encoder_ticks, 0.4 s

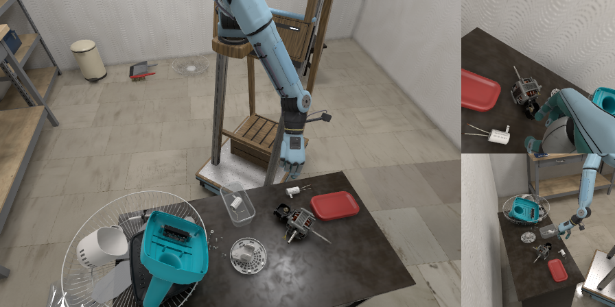R joints -27 56 35 113 55 -42 -51, 584 414 151, 1 0 -100, 87 49 0, 17, tips 15 24 124, 15 70 125, 6 43 74, -10 40 66, -21 39 59. Torso joints 748. Camera 1162 530 854, -56 -36 -74, -53 85 -1
1740,2687,2443,3337,2675,1570,1464,17,15,24,124,15,70,125,6,43,74,-10,40,66,-21,39,59,748

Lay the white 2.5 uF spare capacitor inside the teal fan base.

1746,2771,2436,3312,2496,1617,1438,17,15,25,124,15,68,125,6,44,74,-10,40,65,-21,39,59,748
